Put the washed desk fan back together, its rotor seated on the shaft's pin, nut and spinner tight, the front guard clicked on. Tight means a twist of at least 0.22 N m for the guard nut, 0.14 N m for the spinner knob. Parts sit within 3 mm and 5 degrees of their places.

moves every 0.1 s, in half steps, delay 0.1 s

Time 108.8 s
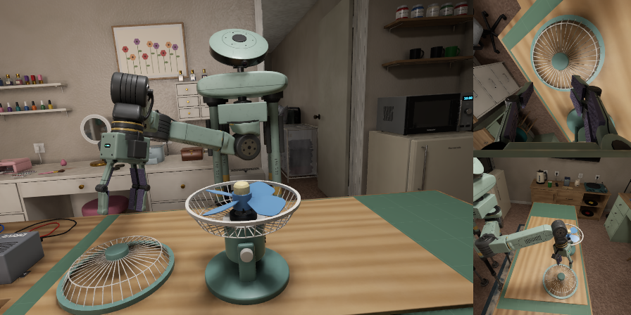C512 R435550377489597478549525584067e429517477

R469544504529500487500
R477552504525500488500
R485554503516498491500
R493540503509498496500
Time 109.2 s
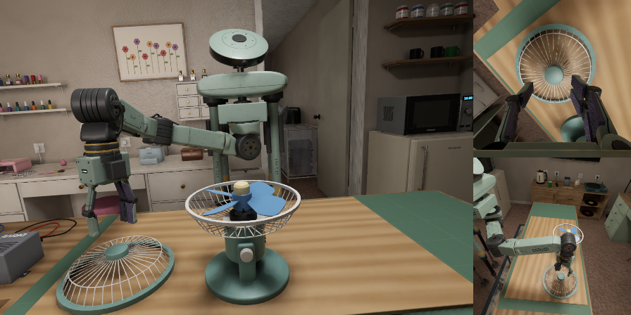C512 R429560378499600497550503587067e433520468

R498526502504500499500
R500514500
R500508500
hold
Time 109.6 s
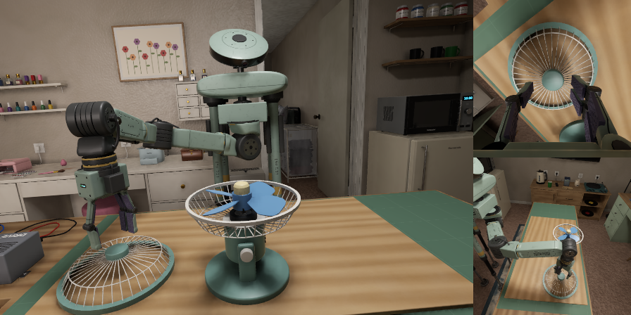C512 R429565378500600500549500587067e433523466

hold
hold
R500520500
R500540500
R500542502
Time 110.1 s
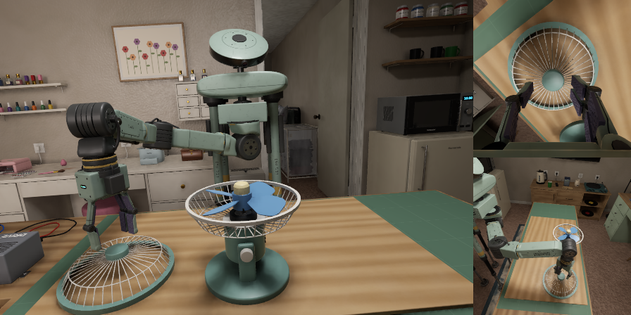C512 R429567378500600500549500587067e432524466

R500526502500502500500
R500512500
R500506500
R500504500
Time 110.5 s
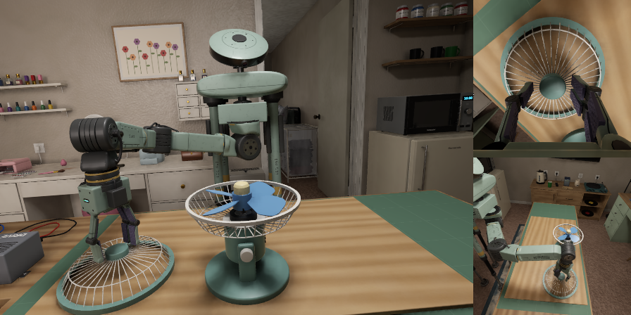C512 R429573378500600500550500586067e431527467

hold
hold
R500500500500500500461
hold
hold
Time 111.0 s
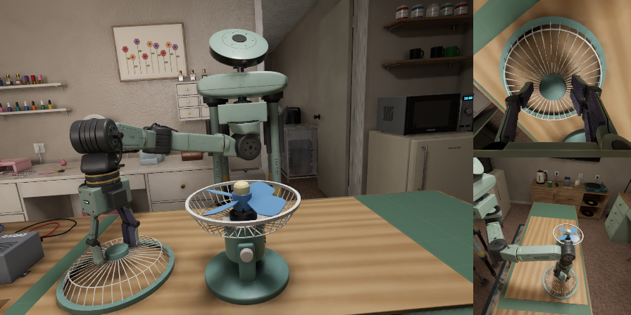C512 R429573378500600500550500586067e431527467

hold
hold
hold
hold
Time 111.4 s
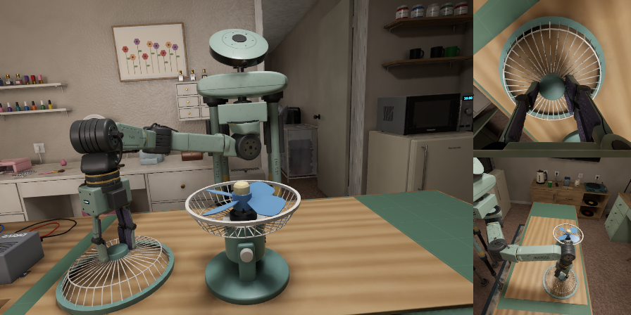C512 R429573378500600500550500586046e431527467

hold
hold
hold
hold
